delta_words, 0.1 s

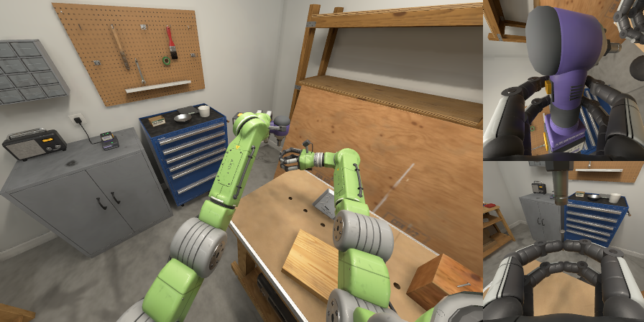R 175 462 596, -84 31 45, 47 -3 88, 0, tips 18 -7 131, 18 7 131, -18 6 131, -18 -6 131. L 96 306 626, 29 37 88, -8 93 -36, 45, tips 19 38 146, 18 -23 145, -18 -24 146, -18 32 146. Base. Camera 706, 0 62 78, 100 0 0

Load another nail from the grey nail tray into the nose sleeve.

R left 3 away 1 tipaway 0 open 1t500505497i500493495m500492495r500508495 L left 4 up 2 away 1 tipaway 0 close 15t500470491i498533484m498535483r498455480 B459478479
